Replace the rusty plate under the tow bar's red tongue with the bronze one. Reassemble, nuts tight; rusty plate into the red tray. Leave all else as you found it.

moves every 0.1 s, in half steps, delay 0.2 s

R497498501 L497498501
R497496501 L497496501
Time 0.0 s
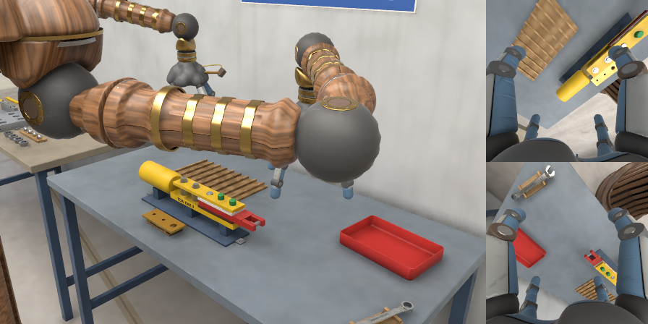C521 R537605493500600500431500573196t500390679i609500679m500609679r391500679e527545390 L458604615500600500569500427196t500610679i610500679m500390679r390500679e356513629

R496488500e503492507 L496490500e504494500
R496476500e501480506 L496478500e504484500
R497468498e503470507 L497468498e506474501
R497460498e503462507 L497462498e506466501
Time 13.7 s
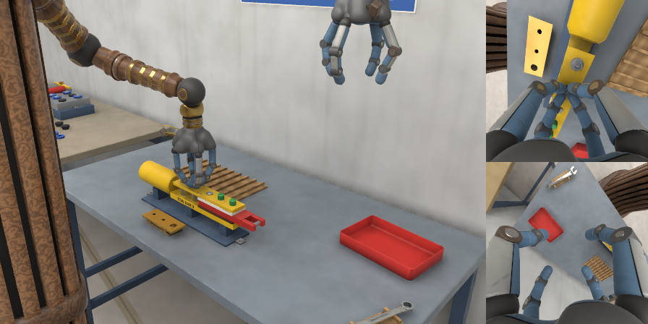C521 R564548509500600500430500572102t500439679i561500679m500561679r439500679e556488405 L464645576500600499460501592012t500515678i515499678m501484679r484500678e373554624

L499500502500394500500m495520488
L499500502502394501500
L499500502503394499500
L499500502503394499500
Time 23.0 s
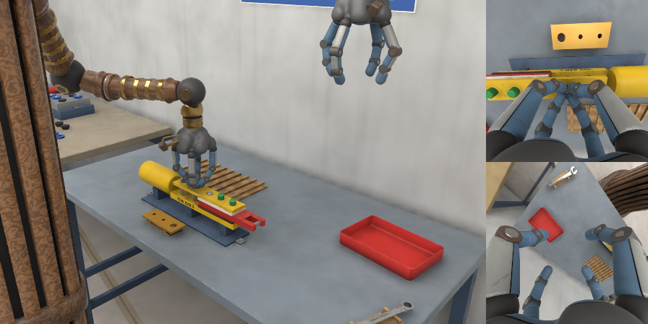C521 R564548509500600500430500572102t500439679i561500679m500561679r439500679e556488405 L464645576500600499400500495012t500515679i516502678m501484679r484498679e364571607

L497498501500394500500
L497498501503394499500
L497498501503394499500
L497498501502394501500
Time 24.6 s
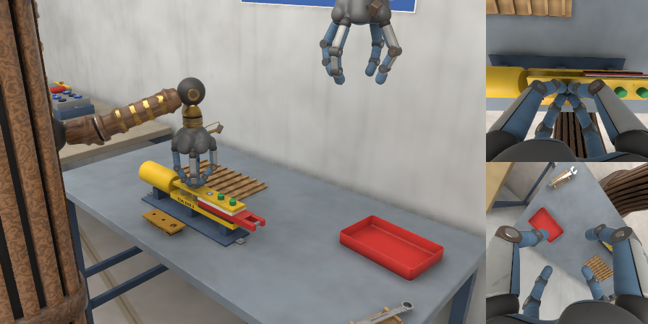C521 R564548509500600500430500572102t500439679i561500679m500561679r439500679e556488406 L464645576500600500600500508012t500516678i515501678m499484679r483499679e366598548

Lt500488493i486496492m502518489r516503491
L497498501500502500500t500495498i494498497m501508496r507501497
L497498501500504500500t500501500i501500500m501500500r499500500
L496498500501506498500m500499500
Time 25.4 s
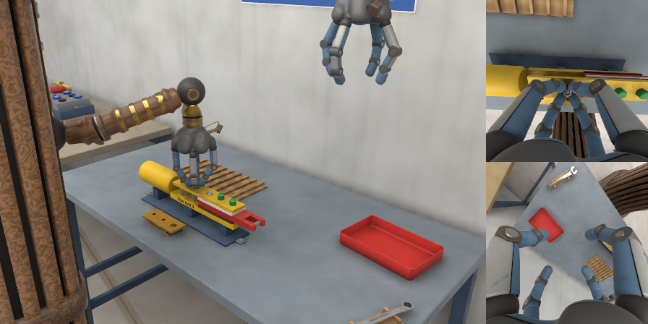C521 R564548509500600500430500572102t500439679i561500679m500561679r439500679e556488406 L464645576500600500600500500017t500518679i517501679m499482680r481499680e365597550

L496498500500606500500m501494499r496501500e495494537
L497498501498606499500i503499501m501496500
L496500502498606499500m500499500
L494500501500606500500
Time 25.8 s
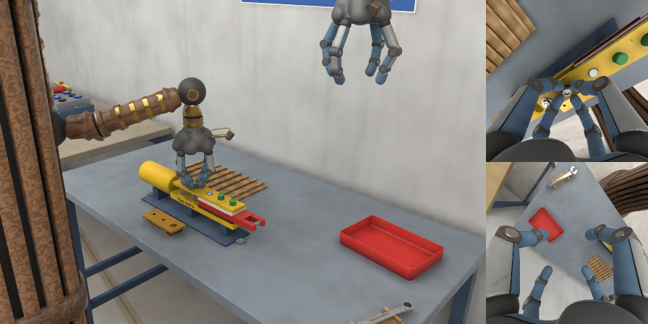C521 R564548509500600500430500572102t500439679i561500679m500561679r439500679e556488406 L464645576500600500566500425028t500523679i522500678m500476678r477500679e363595560

L497498501498606499500m500501500
L497498501498606499500
L497498501498606499500
L496498500498608499500
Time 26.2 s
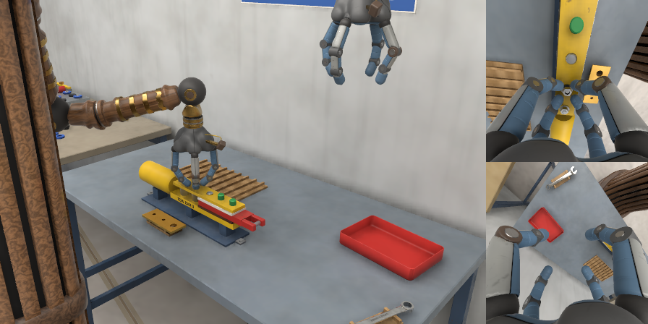C521 R564548509500600500430500572102t500439679i561500679m500561679r439500679e556488406 L464645576500600500500500400028t500524679i523500679m500476679r476500679e361590575

L496500500498608499500e515438602
L497500501497606501500
L497498501497606501500
L496498500498600499500
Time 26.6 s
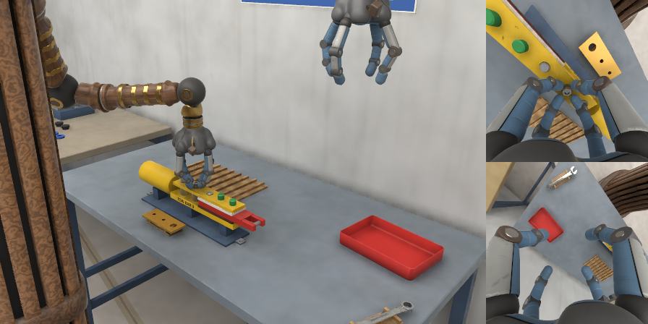C521 R564548509500600500430500572102t500439679i561500679m500561679r439500679e556488405 L464645576500600501426500433028t500524679i523500679m500477679r476500679e362578598

L496500500498588499500e521452552
L496500500497584501500
L496498500500592500500
L497498501500602500500
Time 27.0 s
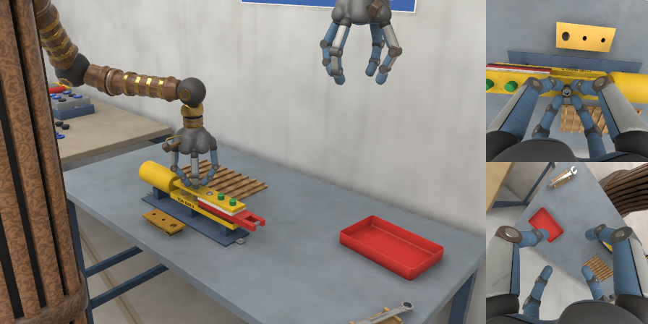C521 R564548509500600500430500572102t500439679i561500679m500561679r439500679e556488405 L464645576500600500400500500028t500524679i523500679m500477679r476500679e367565614

L497498501497606501500
L497498501497606501500
L497498501500606500500
L497498501500606500500
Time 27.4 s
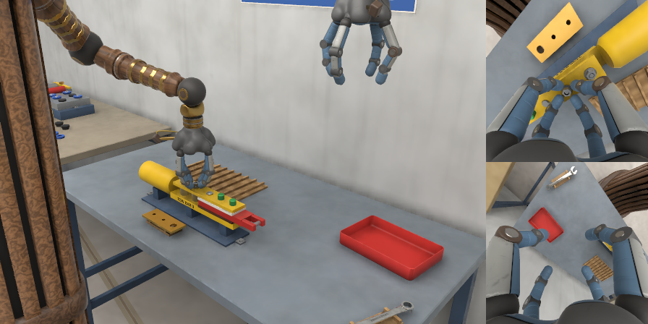C521 R564548509500600500430500572102t500439679i561500679m500561679r439500679e556488405 L464645576499600500437499578028t500524679i523500679m500477679r476500679e379547628

L496498500498606499500
L497498501498606499500
L497498501500606500500
L497498501500606500500e568424513
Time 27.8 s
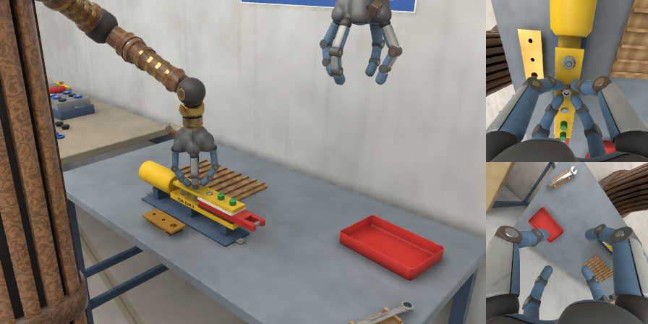C521 R564548509500600500430500572102t500439679i561500679m500561679r439500679e556488405 L464645576500600501504499600028t500524679i523500679m500477679r476500679e387535634

L498500499499606502500
L497498501499606502500
L497498501498608499500
L496498500498608499500
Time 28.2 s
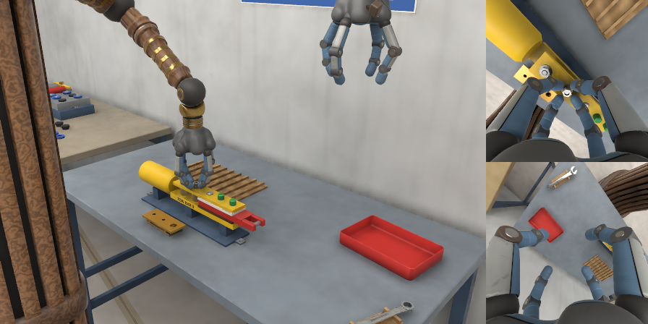C521 R564548509500600500430500572102t500439679i561500679m500561679r439500679e556488405 L464645576500600501583500556028t500524679i523500679m500477679r476500679e405515637

L496498500500606500500
L497498501500606500500
L497498501500606500500
L497498501500598500500
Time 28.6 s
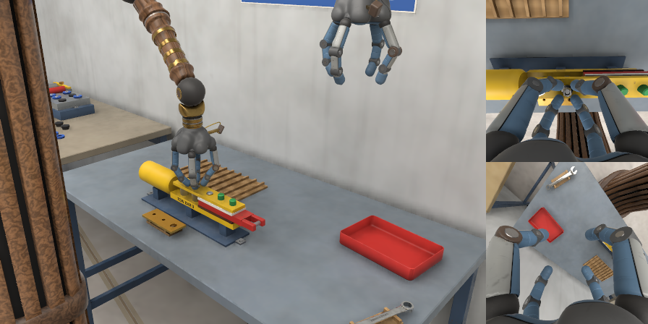C521 R564548509500600500430500572102t500439679i561500679m500561679r439500679e556488405 L464645576500600500599500487028t500524679i523500679m500477679r476500679e415504635

L497498501499560502500
L497498501500520500500
L496500500500502500500
hold
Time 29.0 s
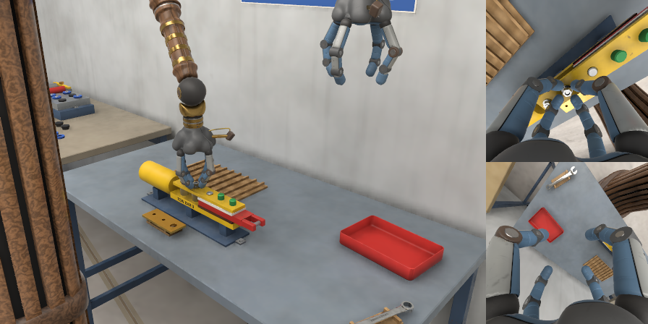C521 R564548509500600500430500572102t500439679i561500679m500561679r439500679e556488405 L465645576500600500576500434028t500524679i523500679m500477679r476500679e427493630

hold
L496498500500496500500t500497500i498500500m500502500r502500500
Lt500495500i496500500m500504500r504500500
L497498498500496500500t500495500i495500500m500504500r505500500
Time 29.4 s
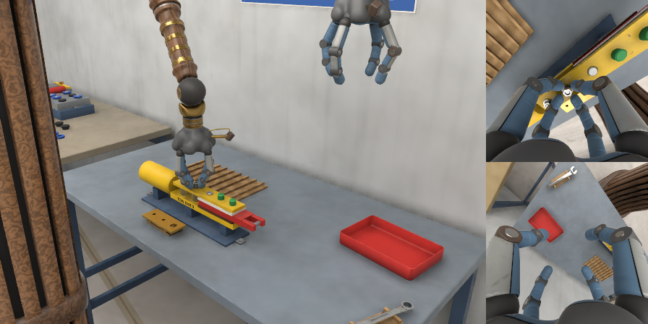C521 R564548509500600500430500572102t500439679i561500679m500561679r439500679e556488405 L464645576500600500576500435027t500523679i523500679m500477679r476500679e427493630

L496500500500486500500t500495500i495500500m500505500r505500500
L496500500500450500500t500495500i495500500m500505500r505500500
L497500501500412500500t500497500i495500500m500505500r505500500
L496500502501396498500t500500499i500500499m500503500r500500499
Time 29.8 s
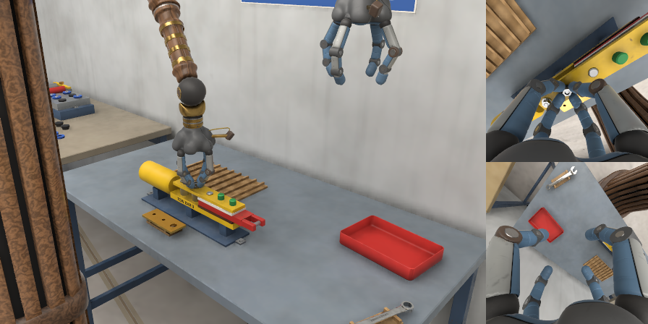C521 R564548509500600500430500572102t500439679i561500679m500561679r439500679e556488405 L464645576500600500583500444017t500518679i518500679m500481679r481500679e426494630

L494500501501394498500t500495497i493500496m499507496r506500496
L496500500500394500500t500489494i486500492m499513492r513500492e439562513
L497500501500392500500t500485492i482500490m499517489r518500490
L497498501501392498500r517499490
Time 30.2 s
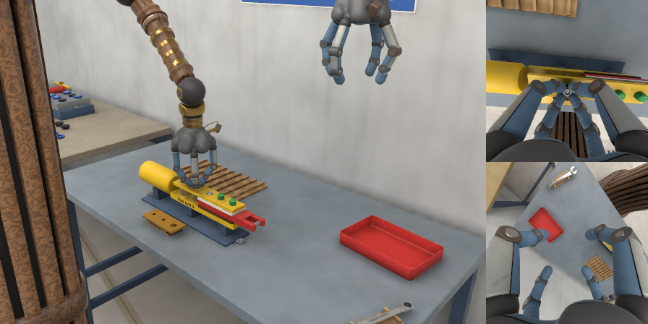C521 R564548509500600500430500572102t500439679i561500679m500561679r439500679e556488405 L464645576500600500598500519014t500518679i516500679m500484679r483501678e412506636

L497498501501394498500i484502491
L497498501500394500500e448566492
L497498501500394500500i484503491
L497498501502394501500
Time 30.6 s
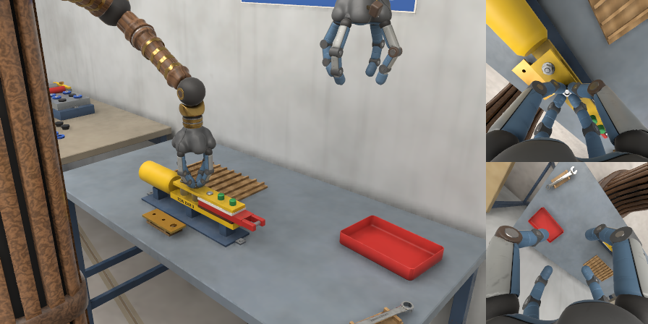C521 R564548509500600500430500572102t500439679i561500679m500561679r439500679e556488405 L464645576500600500543500590013t500516679i515498678m500484678r484501678e395525636

L498498499502394501500
L497498501501392498500
L497498501501392498500
L497498501501394498500i484504491m498517490r516499492
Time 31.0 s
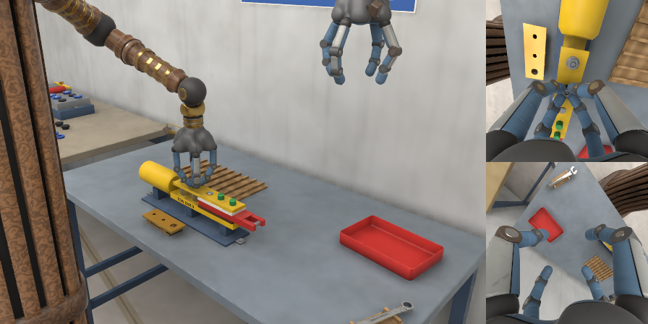C521 R564548509500600500430500572102t500439679i561500679m500561679r439500679e556488405 L464645576499600500473500596013t500516679i516499678m500484678r484500678e386537633

L497498501500394500500e460568455
L497498501502394501500
L497498501502394501500
L497498501501394498500
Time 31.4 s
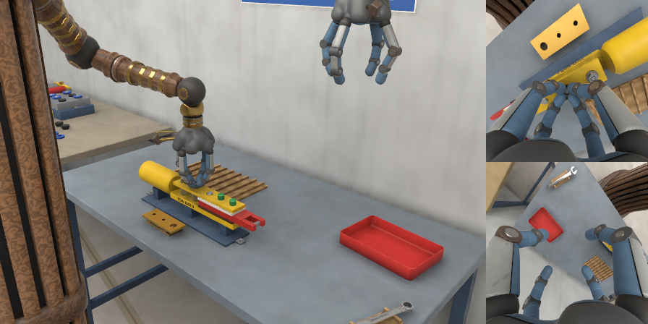C521 R564548509500600500430500572102t500439679i561500679m500561679r439500679e556488405 L464645576500600499411500545013t500516679i516499679m501484678r484500678e374553624

L497498501501394498500
L497498501502392501500
L497498501502392501500
L497498501503394499500
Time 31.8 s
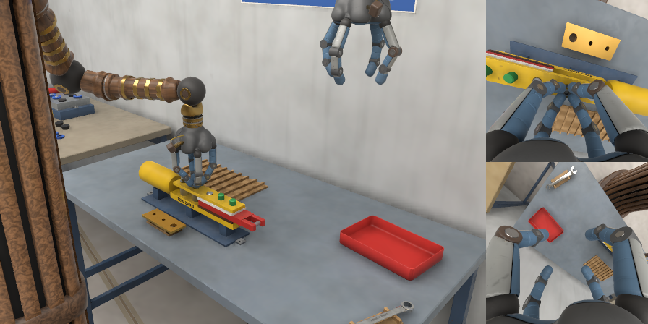C521 R564548509500600500430500572102t500439679i561500679m500561679r439500679e556488405 L464645576500600499406499465013t500516679i516499679m501484678r484500678e365570609

L497498501503394499500i483505490m497517490r515498491e492554409
L497498501500394500500
L497498501500394500500
L496498500503394499500
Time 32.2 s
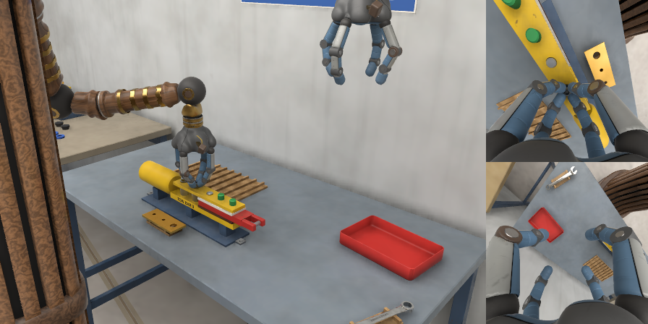C521 R564548509500600500430500572102t500439679i561500679m500561679r439500679e556488405 L464645576500600499463499407013t500516679i516500679m501484678r484500678e361584589

L496498500504394500500
L497498501502394501500
L497498501500394500500
L496498500502396501500
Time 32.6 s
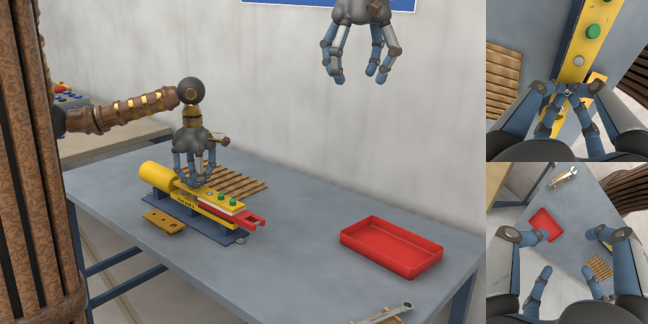C521 R564548509500600500430500572102t500439679i561500679m500561679r439500679e556488406 L464645576500600499543499410013t500516679i516500679m501484678r484500678e361593566

L496498500502398501500
L497498501502400501500m496516490
L497498501500404500500
L496498500500434500500
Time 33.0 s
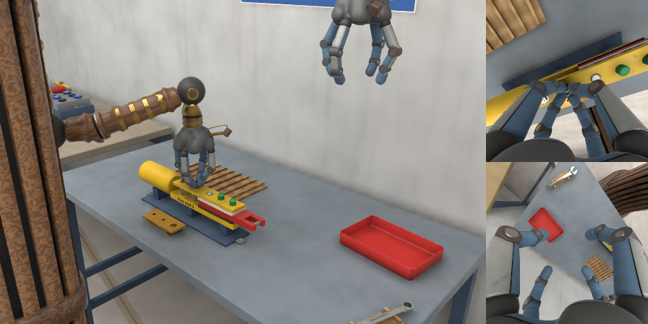C521 R564548509500600500430500572102t500439679i561500679m500561679r439500679e556488406 L464645576500600500597500478013t500516679i516500678m501484678r484500678e365597551

L496498500500474500500
hold
hold
Lt500491495i490503494m498511494r510499494
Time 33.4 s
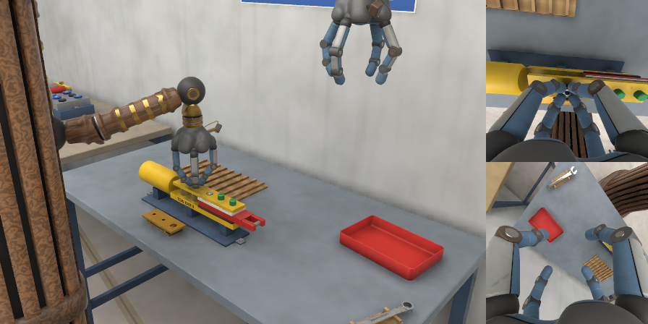C521 R564548509500600500430500572102t500439679i561500679m500561679r439500679e556488406 L464645576500600500600500508013t500516679i516500678m500484678r484500678e365597550

L497498501502504501500t500498499i497501499m499503499r503500499
L497498501500506500500t500501500i501500500m500499500r499500500
L496498500500512500500t500501500i501500500m500499500r499500500
L496500500500544500500t500502499i502501499m500498499r498500499e504502500
L497500501500580500500t500502499i502501499m500498499r498499499
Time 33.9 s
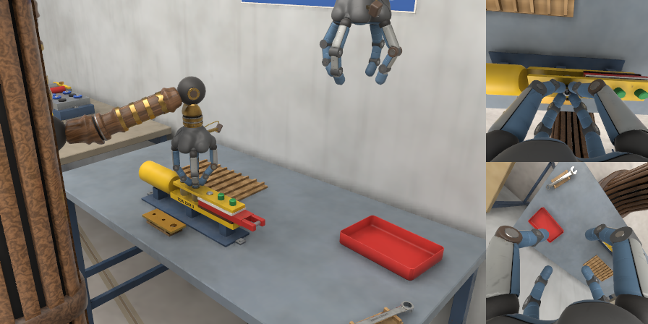C521 R564548509500600500430500572102t500439679i561500679m500561679r439500679e556488406 L464644576500600500600500502016t500518680i517499679m500483679r482501679e365597550

L497498501500596500500t500505500i506501500m500495500r495499500
L496498500500602500500r495499500e495494530
L496500500498604499500r497499501
L498500499498604499500m500498501
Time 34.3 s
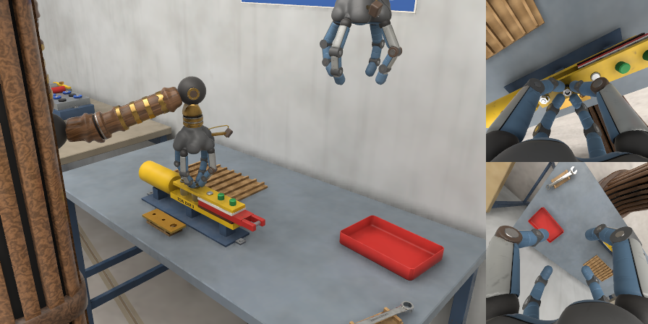C521 R564548509500600500430500572102t500439679i561500679m500561679r439500679e556488406 L464644576499600500584501446023t500522679i521500678m500480678r478500678e365597553

L498500499498606499500
L496498500498608499500
L496498502498606499500
L497500501498606499500
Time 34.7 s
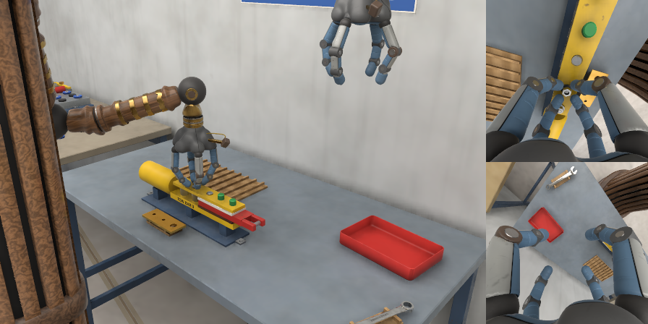C521 R564548509500600500430500572102t500439679i561500679m500561679r439500679e556488406 L464645576499600500508500400027t500524679i524500679m500477679r476500679e361591572

L497500501498606499500
L496498500498606499500
L496498500498606499500
L496500500498606499500
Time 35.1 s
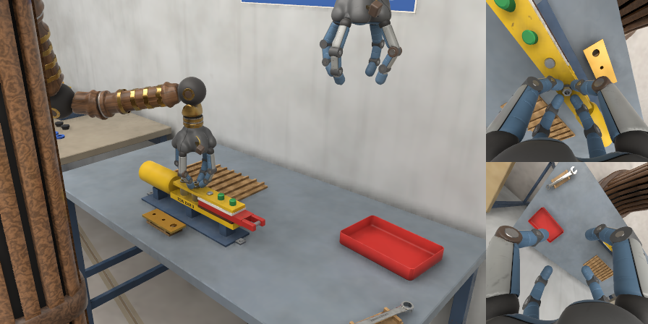C521 R564548509500600500430500572102t500439679i561500679m500561679r439500679e556488406 L464645576500600501440500420027t500524679i524500679m500477679r476500679e361584589

L497498501497606501500
L497498501497608501500e536424585
L497500501498608499500
L496500500498606499500
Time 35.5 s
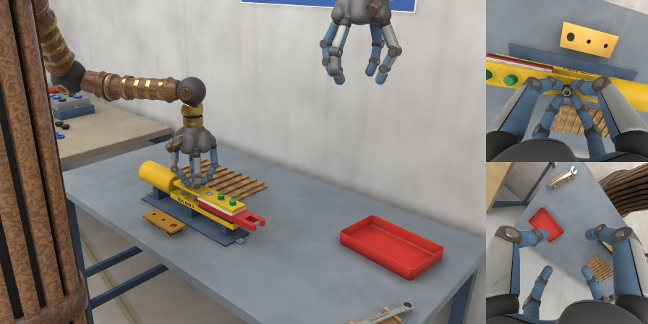C521 R564548509500600500430500572102t500439679i561500679m500561679r439500679e556488405 L464645576500600500400500501027t500524679i524500679m500477679r476500679e368565614

L496498500499606502500
L496498502500606500500
L497498501498606499500
L496498500497606501500
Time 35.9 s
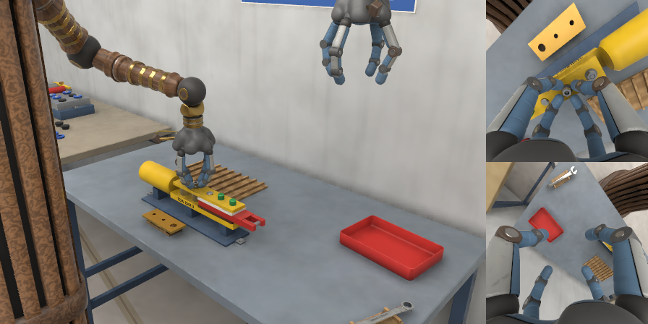C521 R564548509500600500430500572102t500439679i561500679m500561679r439500679e556488405 L464645576500600501433499574027t500524679i524500679m500477679r476500679e377549627

L496498500499606502500
L497498501500606500500e560422529
L497498501498606499500
L497498501498606499500
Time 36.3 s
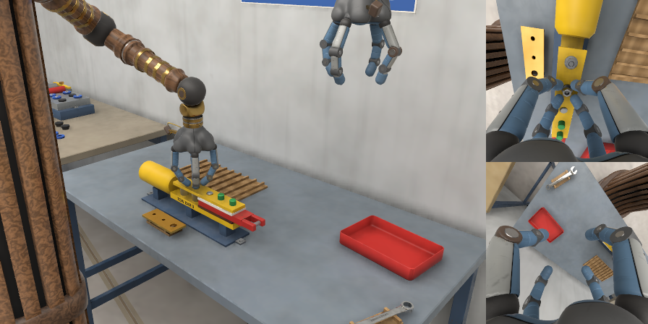C521 R564548509500600500430500572102t500439679i561500679m500561679r439500679e556488405 L464645576500600501498499600027t500524679i524500679m500477679r476500679e386537633

L496498500500606500500
L496498500500606500500
L497498501499606502500
L497498501499606502500
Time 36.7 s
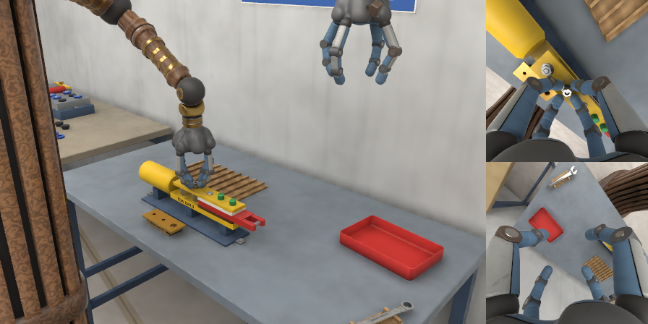C521 R564548509500600500430500572102t500439679i561500679m500561679r439500679e556488405 L464645576500600501579499561027t500524679i524500679m500477679r476500679e402517637

L497498501500606500500e567432488
L497498501498608499500
L498498499498608499500
L497498501500604500500
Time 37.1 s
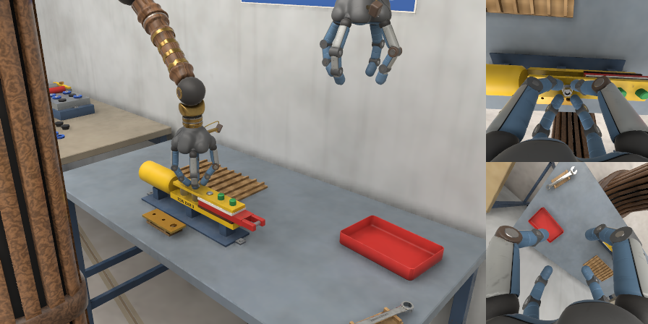C521 R564548509500600500430500572102t500439679i561500679m500561679r439500679e556488405 L464645576500600500599500483027t500524679i524500679m500477679r476500679e416502634

L496498500500572500500
L496498500500530500500
hold
hold
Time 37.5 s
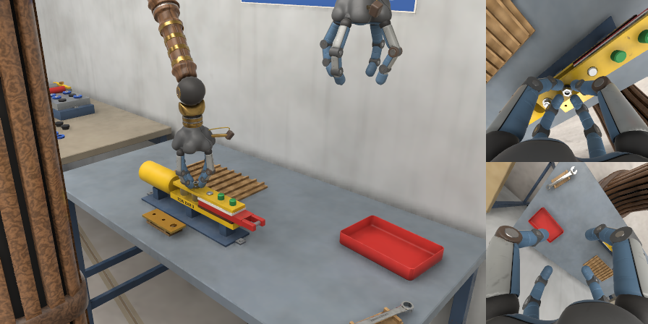C521 R564548509500600500430500572102t500439679i561500679m500561679r439500679e556488405 L464644576501600500576500435027t500524679i524500679m500477679r476500679e426493630

L497502501500496500500t500495500i496500500m500504500r505500500
L497502501500494500500t500494500i495500500m500505500r506500500
L497500501500494500500t500494500i495500500m500506500r506500500
L497500501500488500500i495500500m500506500r506500500
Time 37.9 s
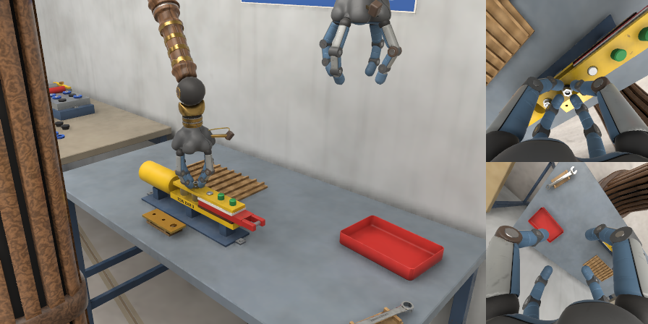C521 R564548509500600500430500572102t500439679i561500679m500561679r439500679e556488405 L464645576500600500577500436023t500521679i522500679m500478679r478500680e426494630

L496500500500452500500t500499499i495500500m500506500r506500499
L496498500500412500500t500500499i495500500m500501499r501501499
L496500502500396500500t500497499i498500499m500504498r504501498
L497500501500394500500t500492497i492499495m500509495r510502495
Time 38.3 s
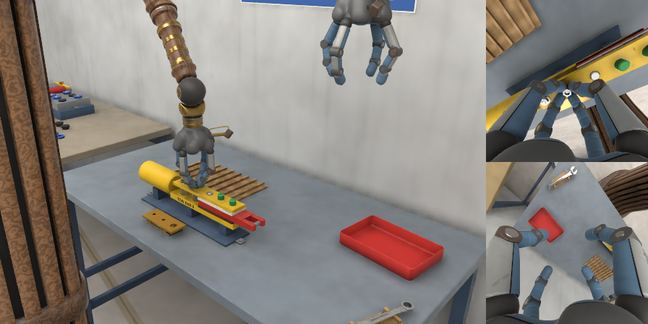C521 R564548509500600500430500572102t500439679i561500679m500561679r439500679e556488405 L464645576500600500595500468016t500519679i517501680m500483680r483499680e419500634

L498500499501392498500t500488495i486498492m500516492r518502491
L498500499501392498500t500486492i482498489m500519489r522502487
L497498501500394500500m500519489e444562502
L497498501500394500500t500488493r521503488
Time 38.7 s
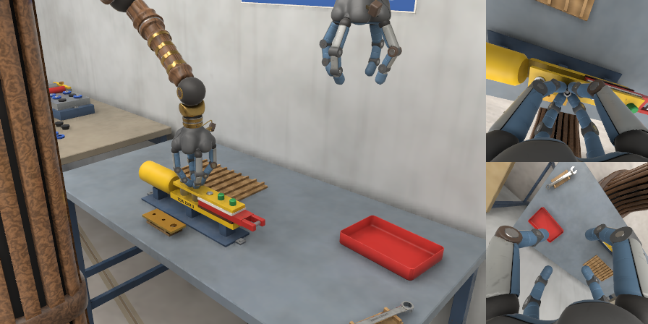C521 R564548509500600500430500572102t500439679i561500679m500561679r439500679e556488405 L464645576500600500587500549012t500516679i516501679m500484679r484498680e404515637

L497498501503394499500r520504489
L497498501503394499500i483497490
L497498501501392498500
L497498501500392500500
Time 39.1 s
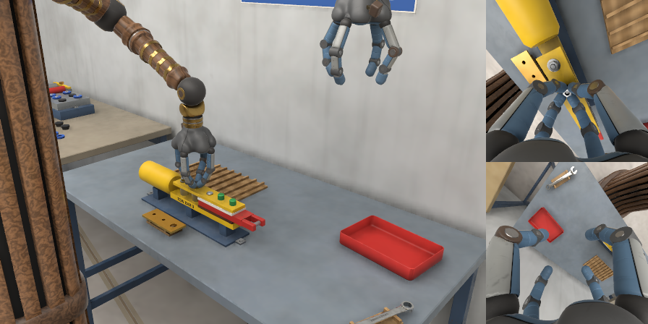C521 R564548509500600500430500572102t500439679i561500679m500561679r439500679e556488405 L464645576500600500534500594012t500516679i515501678m500484679r484497680e394526636

L497498501500394500500i483497490r520505488
L497498501501394498500e455568466
L497498501503394499500
L496498502502394501500
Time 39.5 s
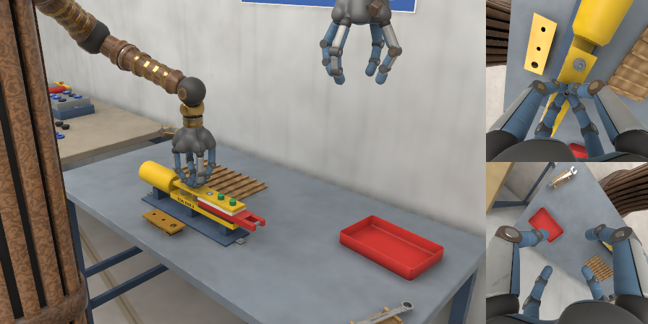C521 R564548509500600500430500572102t500439679i561500679m500561679r439500679e556488405 L464645576500600500444500583012t500516679i515501678m500484679r484498680e378546629

L496498502500392500500i483496490r520506488
L496498502500392500500
L496498502502394501500
L496498502502394501500
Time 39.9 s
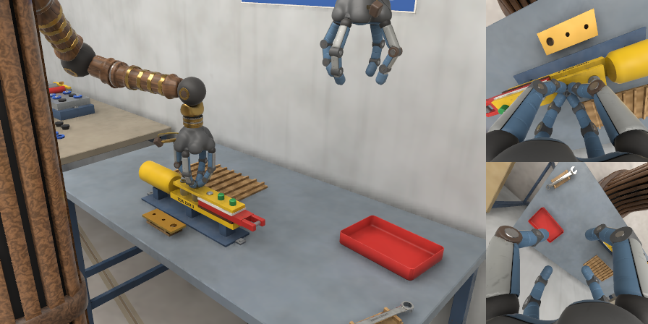C521 R564548509500600500430500572102t500439679i561500679m500561679r439500679e556488405 L464645576500600499401500515012t500516679i516501679m500484679r484498679e368563616

L497498501503394499500
L496498502503394499500i482495489e482562417
L496498502502394501500
L496498502500394500500
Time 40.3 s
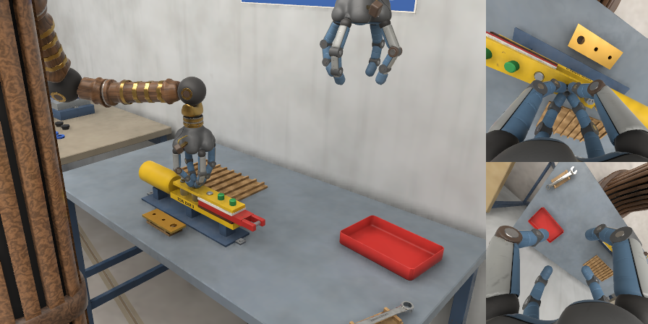C521 R564548509500600500430500572102t500439679i561500679m500561679r439500679e556488405 L464645576500600499422499438012t500516679i516501679m500484679r484498679e362578598

L494498501503394499500
L496498500503392499500
L496498500502392501500
L496500500502394501500
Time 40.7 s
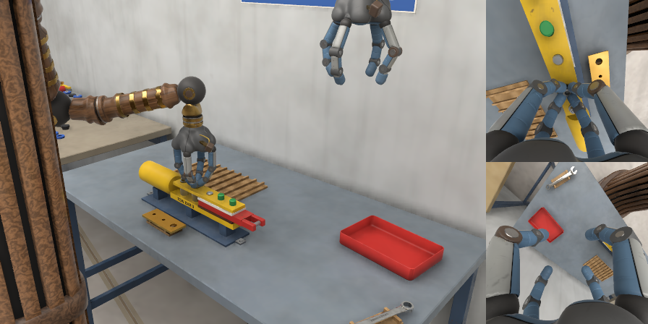C521 R564548509500600500430500572102t500439679i561500679m500561679r439500679e556488406 L464645576500600499493499400012t500516679i516501678m500485679r484499679e360590575

L496500500502394501500
L496498500502394501500
L496498500502398501500i483494490m502518490r520505488
L498500499502400501500
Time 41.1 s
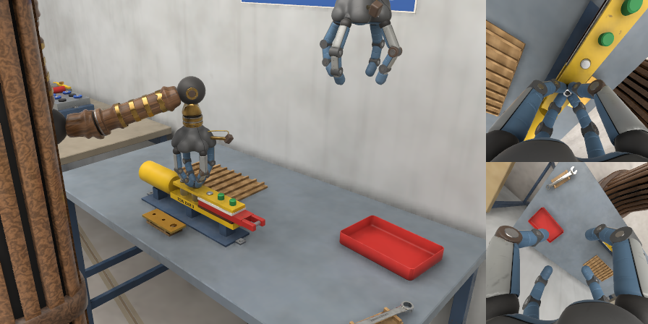C521 R564548509500600500430500572102t500439679i561500679m500561679r439500679e556488406 L464645576500600499561499421012t500516679i515501678m499485679r484499680e363595560

L498500499503400499500
L496498500501404498500
L496498500500434500500
L498498499500472500500
